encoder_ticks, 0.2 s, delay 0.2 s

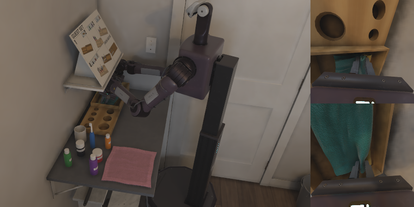R joints 32 -3 -11 59 2 -67 81, 690 -133 45, 41 1 -91, 86 32 39, 16. L joints 33 10 -36 70 -36 -68 -2, 623 70 43, 40 1 -91, 86 32 39, 16. Torso joints 835. Base. Camera -297 1380 1160, 31 -76 -57, -90 -43 7
2414,2009,1920,2714,2075,1288,2965,16,2425,2158,1636,2844,1644,1270,2022,16,835,0,0,2048

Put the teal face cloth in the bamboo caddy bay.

2428,2006,1922,2697,2075,1290,2965,29,2432,2158,1637,2836,1645,1275,2018,30,835,0,0,2048
